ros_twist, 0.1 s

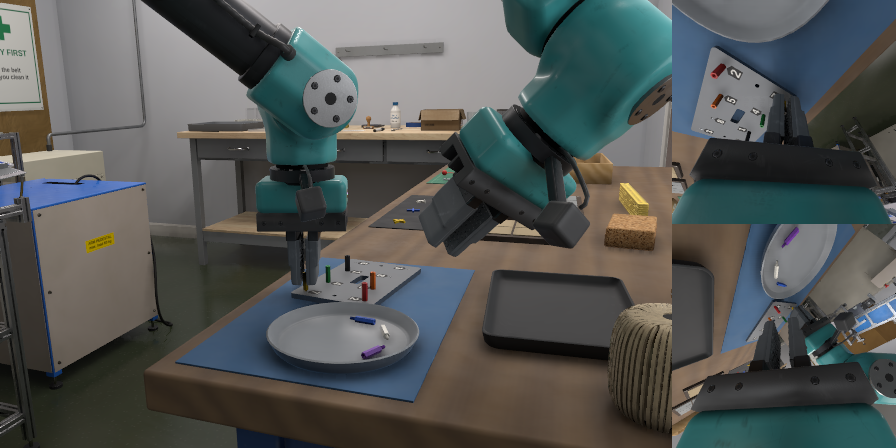R 705 -112 104, -13 68 -72, -79 37 49, 14. L 718 67 31, 0 0 -100, -57 82 0, 5. Camera 249 -349 224, 77 60 -22, 62 -79 -2

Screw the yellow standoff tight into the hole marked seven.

right_twist: {linear: {x: 0.000, y: 0.000, z: 0.000}, angular: {x: 0.00, y: 0.00, z: 0.00}}
right_gripper: {position: 0.014}
left_twist: {linear: {x: 0.000, y: -0.001, z: 0.000}, angular: {x: 0.04, y: 0.01, z: -1.93}}
left_gripper: {position: 0.005}
